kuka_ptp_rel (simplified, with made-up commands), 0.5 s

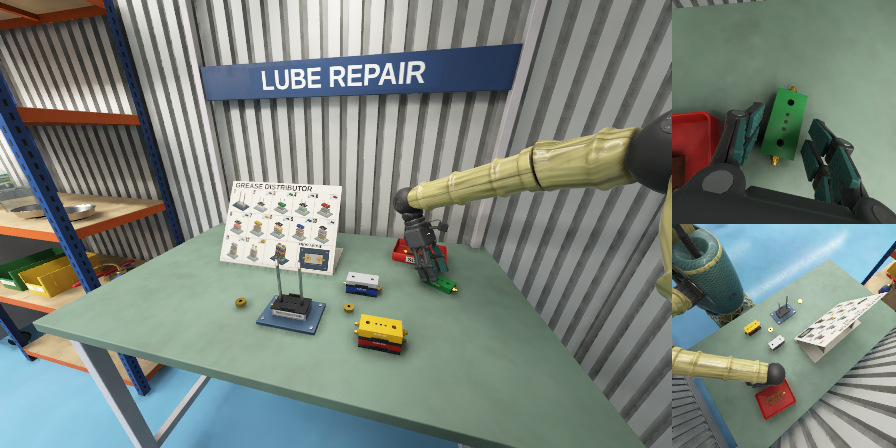R joints 137 28 31 92 -51 -95 -10, 719 -319 38, -38 -34 -86, -66 75 0, 60. Torso joints 408. Base. Camera 143 -3 434, 93 -2 -38, -3 -100 0

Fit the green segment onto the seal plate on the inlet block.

PTP_REL {A1 -0.40, A2 -0.07, A3 -0.23, A4 0.25, A5 -0.12, A6 0.68, A7 0.20}
